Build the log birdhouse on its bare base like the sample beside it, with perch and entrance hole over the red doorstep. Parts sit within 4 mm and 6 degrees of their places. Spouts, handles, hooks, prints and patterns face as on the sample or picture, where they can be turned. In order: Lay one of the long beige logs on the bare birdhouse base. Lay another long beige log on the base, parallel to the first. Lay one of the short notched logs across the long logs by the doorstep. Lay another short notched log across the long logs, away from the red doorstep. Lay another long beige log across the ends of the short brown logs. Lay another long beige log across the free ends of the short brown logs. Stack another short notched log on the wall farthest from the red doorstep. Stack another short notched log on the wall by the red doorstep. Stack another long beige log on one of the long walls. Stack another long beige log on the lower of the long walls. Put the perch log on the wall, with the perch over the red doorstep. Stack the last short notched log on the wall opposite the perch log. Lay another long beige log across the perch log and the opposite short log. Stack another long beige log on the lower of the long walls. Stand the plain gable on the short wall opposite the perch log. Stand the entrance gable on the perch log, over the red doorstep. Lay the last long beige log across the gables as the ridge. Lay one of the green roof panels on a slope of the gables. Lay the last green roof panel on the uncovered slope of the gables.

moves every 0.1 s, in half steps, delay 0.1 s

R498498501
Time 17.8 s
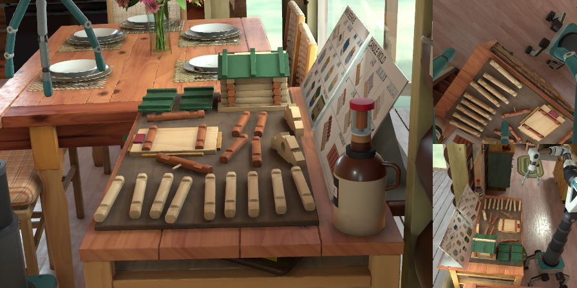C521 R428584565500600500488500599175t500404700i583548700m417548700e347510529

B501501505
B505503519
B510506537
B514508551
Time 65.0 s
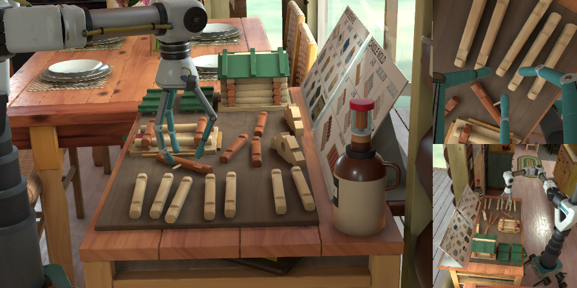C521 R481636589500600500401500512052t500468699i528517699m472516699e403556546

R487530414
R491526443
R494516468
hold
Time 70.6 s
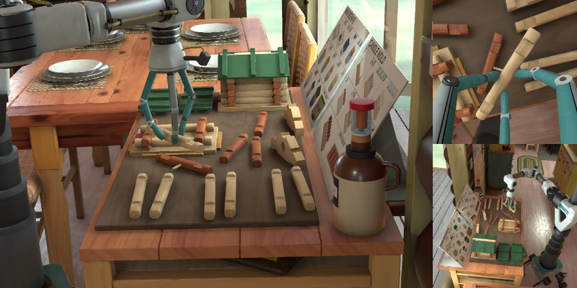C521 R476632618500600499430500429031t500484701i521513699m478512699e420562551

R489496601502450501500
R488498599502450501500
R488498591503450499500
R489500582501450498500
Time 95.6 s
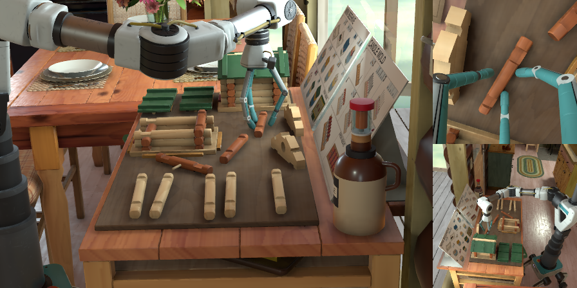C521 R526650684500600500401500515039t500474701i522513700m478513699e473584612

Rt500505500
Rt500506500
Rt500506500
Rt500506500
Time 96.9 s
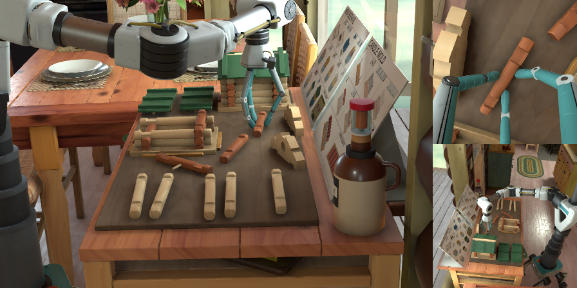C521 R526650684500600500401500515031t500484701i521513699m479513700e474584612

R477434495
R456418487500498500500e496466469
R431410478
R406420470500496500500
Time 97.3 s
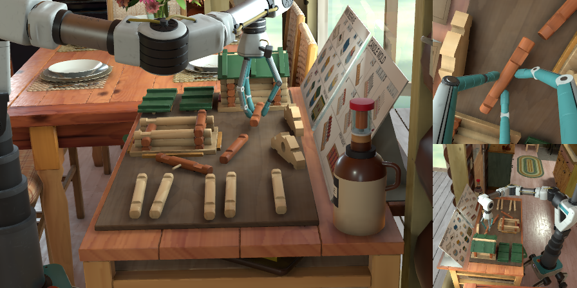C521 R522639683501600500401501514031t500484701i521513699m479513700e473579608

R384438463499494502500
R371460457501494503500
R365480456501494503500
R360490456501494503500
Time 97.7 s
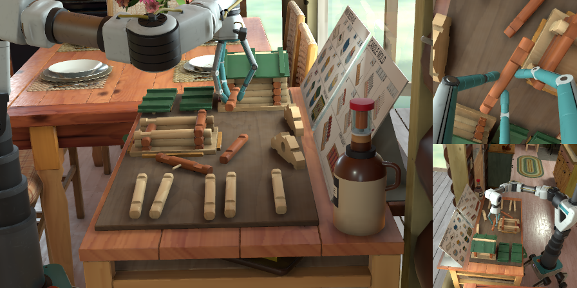C521 R504630677501600500401501512031t500484701i521513699m478513700e468577595

R359496455499492502500
R359498455499492502500
R360500456
R366508459501494503500
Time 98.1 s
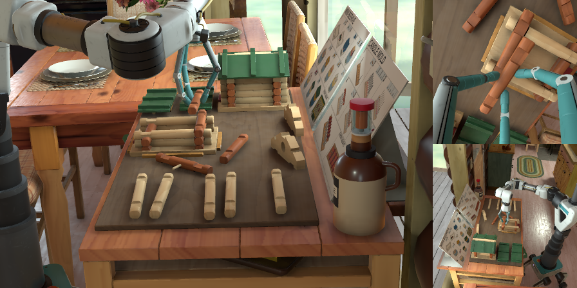C521 R481629669501600500400501507031t500484701i521513699m478513700e460577584

R378516462499494502500
R400522468
R427524478498496503500
R454518488
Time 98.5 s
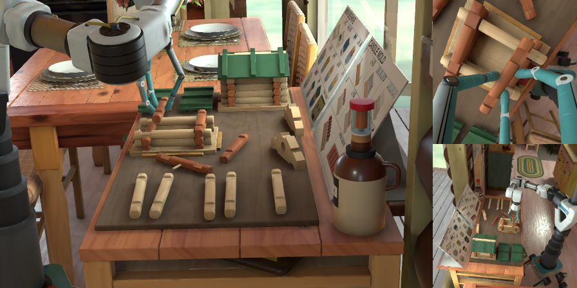C521 R462632663501600500400501505031t500484701i521513699m478513700e454577576

R475510494
hold
hold
hold
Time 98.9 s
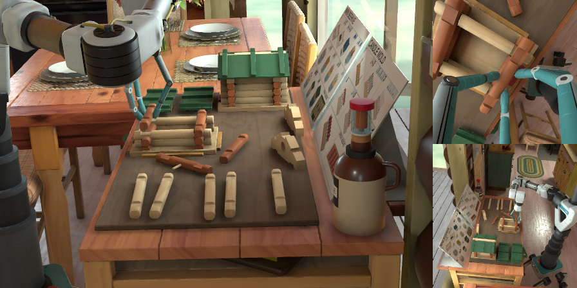C521 R458634661500600500400500504031t500484701i521513699m478513700e453577575

hold
R498506503503500499500
R496514502506498499500
R497520501
R497522501
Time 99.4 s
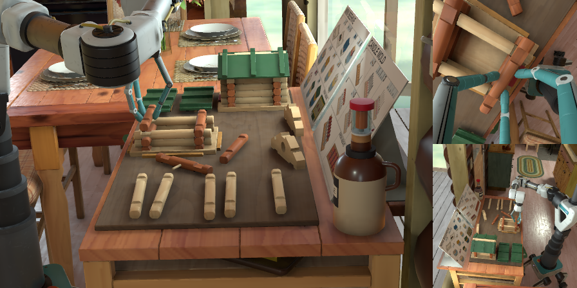C521 R458636662500600502400500503031t500484701i521513699m478513700e452577573

R499520502
R498516503
hold
hold
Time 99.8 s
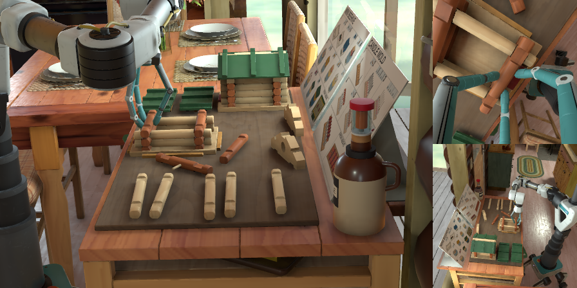C521 R458639662500600502400500503031t500484701i521513699m479513700e451578573

hold
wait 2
R497500501
hold
hold
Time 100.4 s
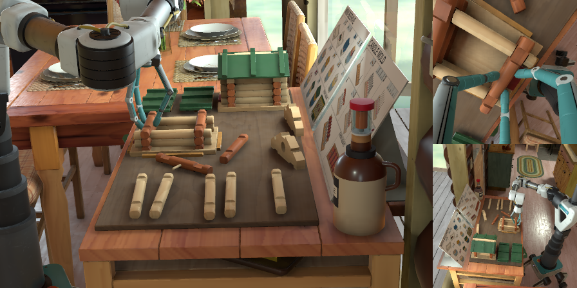C521 R458640662500600502400500503031t500484701i521513699m479513700e451578573

R496502502t500504500i500500501m500499500
Rt500500501i500500501m501500500
R496500502t500499500i501500500m499500500
R497496501t500499499i502500499m498500500
R497486501t500498499i503501499m497501500
R497472501t500498499i504501500m496501500e497484493
R498458496t500489499i508504501m493504500
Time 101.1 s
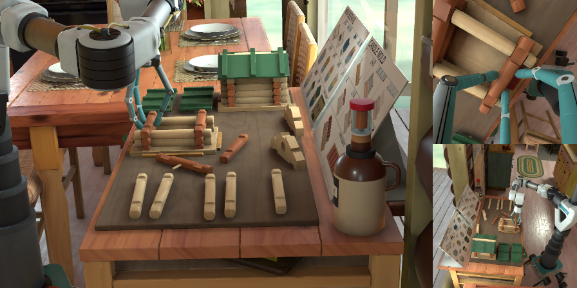C521 R458639662500600502400500503036t500481701i523515699m477514700e451577573

R500450486t500485499i510505501m491505500
R503458462t500489499i507504500m494503499
R508470434498502499500i502501500m499500499
R511484403i499499500m502498500
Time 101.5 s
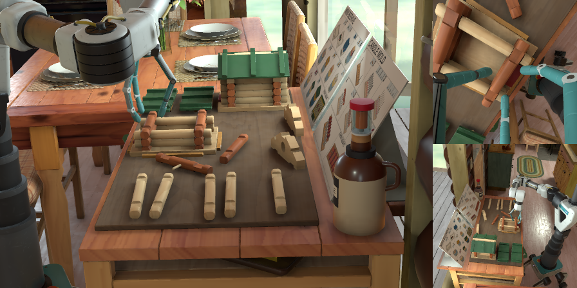C521 R458632658500600502400500503059t500467700i533519699m468518700e447573568

R516492380i497498500m503498500
R517496367500502500500i497498500
R518496361498504499500i497498500
R519496359
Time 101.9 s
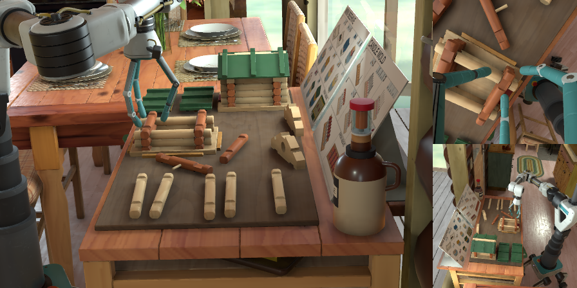C521 R461631638500600502400500504054t500467700i530517700m471516699e425564553

R519496359497504501500
R521496357e372450463
R518498358
R519506359498502499500
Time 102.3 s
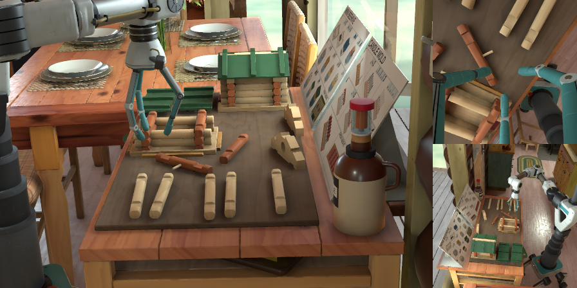C521 R465631615500600501400500506053t500467700i528516700m471516699e404555547

R517518362
R518532372497502498500
R514542386e450488497
R510542412498502499500
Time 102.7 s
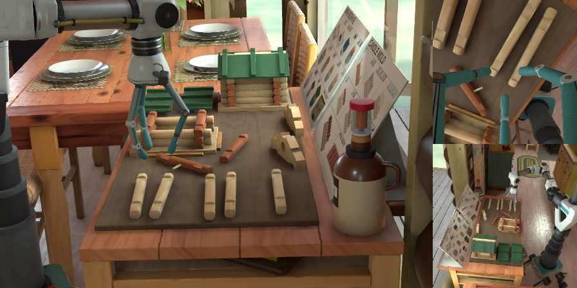C521 R469635592500600501400500507053t500467700i528516700m471516699e392550545

R506536440498502499500
R503522469
hold
R498502496
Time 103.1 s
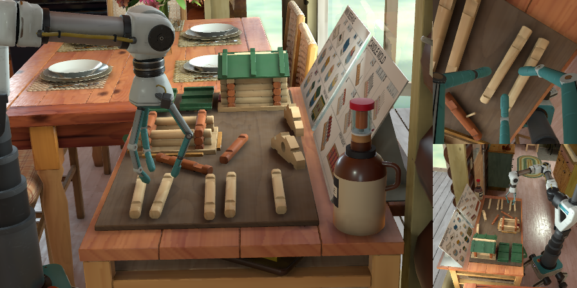C521 R470641582500600500400500508053t500467700i528516700m471516699e390550545

hold
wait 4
R498496503
hold
hold
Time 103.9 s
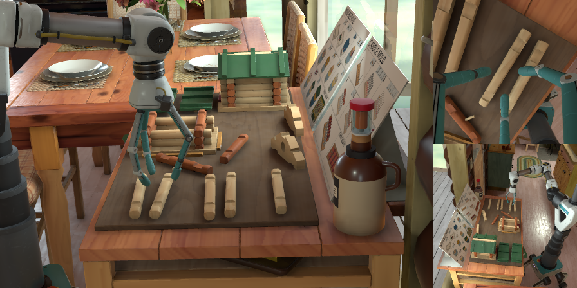C521 R470641582500600500400500508053t500467700i528516700m471516699e390550545

R501512503t500501500i499499500m501500500
R502526504t500506499i493496499m507496499
R502538504t500503500i498499500m502499500
R501540503t500503499i496498499m503498499
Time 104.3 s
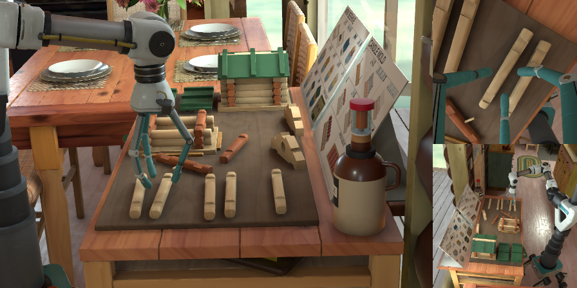C521 R471644582500600500400500508043t500471699i524514699m476514699e391551545

R499534502t500499500i501501500m499501500
R497524501
R497514501m499501501
hold
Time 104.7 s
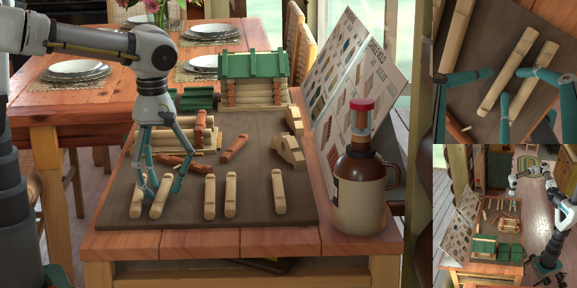C521 R471649582500600500400500508045t500471699i525515699m475515699e393551545

hold
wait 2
Rt500503502i496498501m504497500
hold
hold
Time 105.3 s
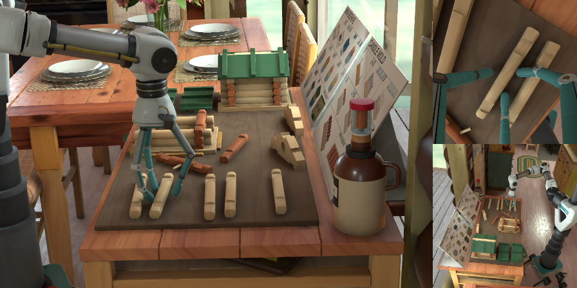C521 R471650582500600500400500508042t500472700i523514700m476514700e393551545

Rt500504501i499499500m502499500
Rt500505501
Rt500506500
Rt500507499
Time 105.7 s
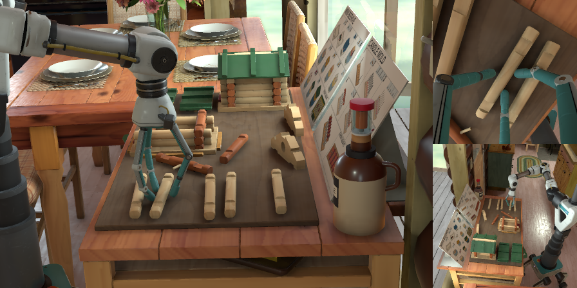C521 R471650582500600500400500508035t500477702i521512700m479512700e393551545

Rt500508499
Rt500507499
Rt500507499
Rt500508498i499498499m500498499
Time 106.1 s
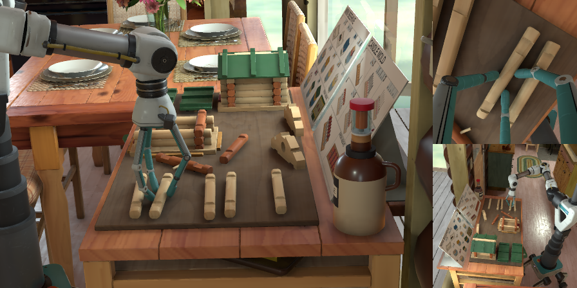C521 R471650582500600500400500508032t500483701i521514700m479514700e393551545

Rt500509498i499496499m500496500
Rt500509497i499494498m500494499
Rt500510497i499492498m500493499
R497490501m501491499
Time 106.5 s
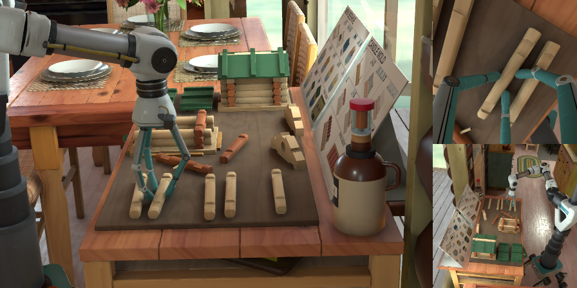C521 R471650582500600500400500508031t500485701i521514699m479514700e393551545

R497476501
R498454503500494500500
R498432511500484500500e491502499
R499418521500472500500e494504499
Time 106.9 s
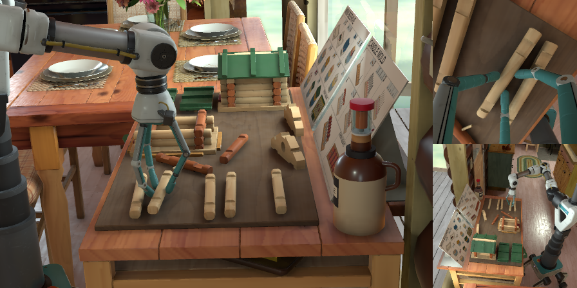C521 R471646582500600500400500506031t500485701i521513699m478513700e392550545

R498412529499460502500e501504498
R500420542499454502500e514506500
R499440554499450502500e526512500
R500462568500450500500
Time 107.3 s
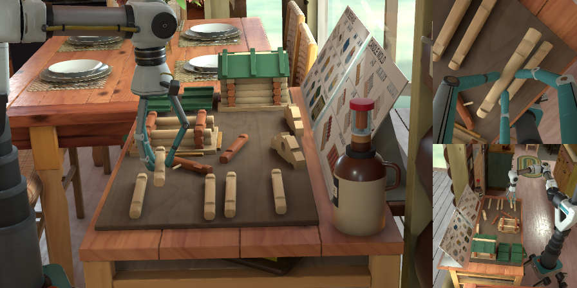C521 R471632587500600500401500485031t500485701i521513699m478513700e393551545

R501480581500450500500
R501490590500450500500
R502496595502450501500
R503496598502450501500
